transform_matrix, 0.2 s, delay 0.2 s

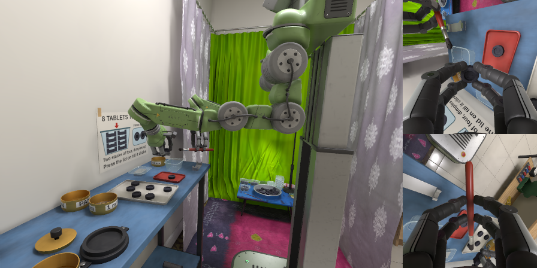R 410 9 128, -22 38 -90, -57 70 43, 6, tips 18 -10 146, 18 12 146, -18 12 146, -18 -10 146. L 532 140 136, 0 -70 -71, 0 71 -70, 9, tips 18 12 146, 18 -12 146, -18 -12 146, -18 11 146. Base. Camera 155 894 338, 27 -95 -15, -96 -27 3
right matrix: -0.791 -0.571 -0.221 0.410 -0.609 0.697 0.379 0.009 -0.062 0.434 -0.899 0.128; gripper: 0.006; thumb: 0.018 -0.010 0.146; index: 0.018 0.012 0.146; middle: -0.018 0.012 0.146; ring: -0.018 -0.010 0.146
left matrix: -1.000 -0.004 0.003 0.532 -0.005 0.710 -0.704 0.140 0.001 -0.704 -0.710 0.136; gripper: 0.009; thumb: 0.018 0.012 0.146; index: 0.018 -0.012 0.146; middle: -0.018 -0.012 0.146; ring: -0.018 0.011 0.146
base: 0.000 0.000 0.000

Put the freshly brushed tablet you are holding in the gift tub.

right matrix: -0.353 -0.924 -0.146 0.428 -0.932 0.334 0.138 -0.042 -0.079 0.185 -0.980 0.102; gripper: 0.000; thumb: 0.018 0.005 0.138; index: 0.017 -0.012 0.134; middle: -0.019 -0.012 0.133; ring: -0.019 0.011 0.135
left matrix: -1.000 -0.005 0.002 0.532 -0.005 0.710 -0.704 0.140 0.002 -0.704 -0.710 0.136; gripper: 0.000; thumb: 0.018 0.005 0.142; index: 0.021 -0.001 0.141; middle: -0.015 -0.001 0.142; ring: -0.015 0.002 0.142
